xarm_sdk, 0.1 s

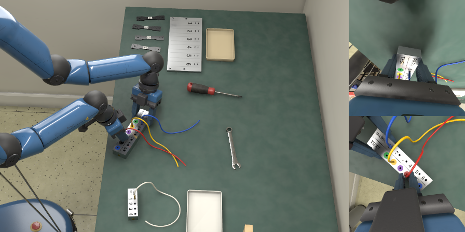R 445 261 43, 27 22 -94, 62 -79 0, 16. L 491 361 18, -10 -35 -93, 97 -26 0, 50. Camera 815 -863 1610, -11 62 -78, 98 19 2
right.set_servo_cartesian([445.5, 261.2, 43.3, -180.0, -20.4, 38.0])
right.set_gripper_position(145)
left.set_servo_cartesian([491.0, 361.0, 18.3, -179.9, 21.3, 74.8])
left.set_gripper_position(450)

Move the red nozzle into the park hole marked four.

right.set_servo_cartesian([446.5, 262.3, 42.9, -180.0, -20.0, 38.1])
right.set_gripper_position(0)
left.set_servo_cartesian([490.3, 360.3, 10.0, -179.9, 21.2, 74.8])
left.set_gripper_position(360)
